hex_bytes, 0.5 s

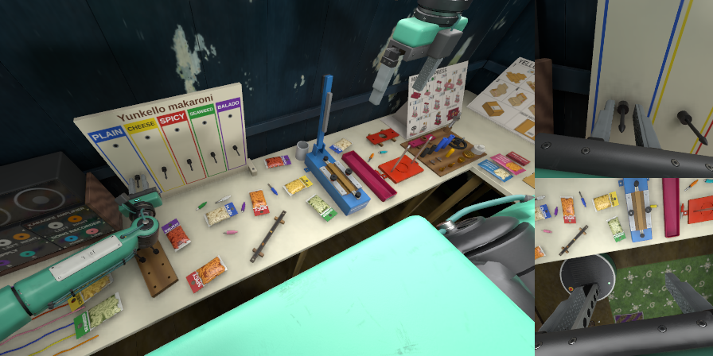R 268 227 415, 0 100 0, 90 0 44, 110. L -431 584 461, -43 0 90, 90 0 43, 26. Base. Camera 746, 1 78 63, 100 -1 0

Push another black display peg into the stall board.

7FA7FF7FE8008008000008097F96D0800800800C2D800800800
